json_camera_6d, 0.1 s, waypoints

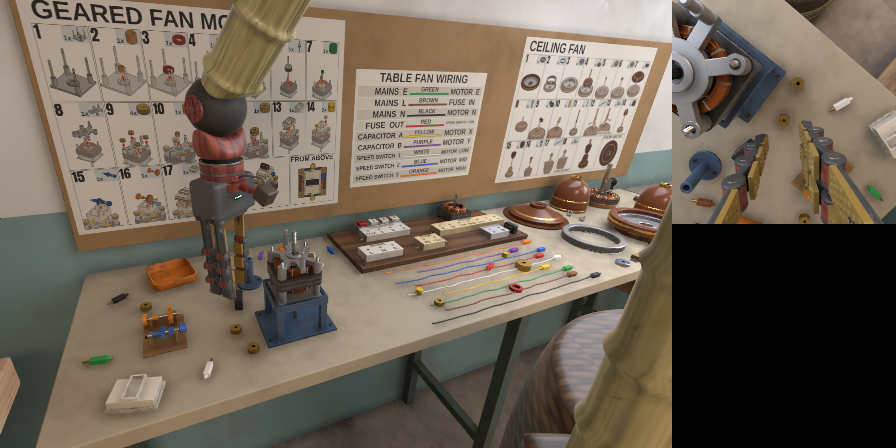R -176 91 624, -4 92 40, -43 35 -83, 34. Camera 459, 4 -91 -41
{"arm": {"position": [-0.176, 0.091, 0.624], "rotation": [0.901, 0.204, -0.383, -0.432, 0.346, -0.833], "gripper": 0.034}}

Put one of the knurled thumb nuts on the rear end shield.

{"arm": {"position": [-0.178, 0.135, 0.643], "rotation": [0.899, 0.209, -0.384, -0.435, 0.345, -0.832], "gripper": 0.034}}
